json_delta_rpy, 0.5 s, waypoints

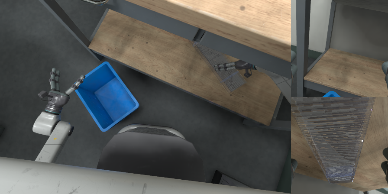R 671 -409 346, 41 36 -84, -60 80 4, 126, tips 0 -75 146, 12 74 147, -12 74 147. L 456 406 547, 98 -17 -7, -16 -98 14, 126, tips 0 75 145, 12 -74 147, -12 -74 147. Camera 307 7 1096, 14 6 -99, 10 -99 -5

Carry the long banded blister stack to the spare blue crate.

{"right": {"position": {"x": 33.3, "y": 24.1, "z": -63.8}, "rotation": {"roll": -0.4, "pitch": -0.5, "yaw": 0.0}, "thumb": {"thumb_x": 0.0, "thumb_y": 1.5, "thumb_z": 0.0}, "index": {"index_x": 0.0, "index_y": -1.5, "index_z": 0.0}, "middle": {"middle_x": 0.0, "middle_y": -1.0, "middle_z": 0.0}}, "left": {"position": {"x": -0.1, "y": 0.0, "z": 0.1}, "rotation": {"roll": 0.0, "pitch": -0.1, "yaw": 0.0}}}
